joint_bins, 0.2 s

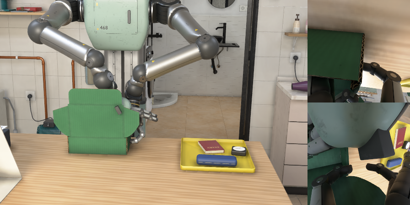R joints 79 8 -104 76 -48 7 60, 523 125 84, -6 46 -89, -12 88 47, 29, tips 0 -23 126, 23 102 129, 0 24 130, -23 103 129. L joints 66 34 -106 110 -51 -52 63, 480 99 18, 45 -6 -89, 0 100 -7, 5, tips 0 13 126, 23 -83 143, 0 -10 128, -23 -78 145. Torso joints 892. Base. Camera 2025 313 595, -97 -7 -25, -7 100 1

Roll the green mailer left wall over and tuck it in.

128 128 124 128 132 129 129 65 128 128 128 128 128 128 128 128 128 128 128 128 128 128 128 128 128 128 128 0 128 128 128 128 127 127 128 128 128 128 128 128 128 128 128 128
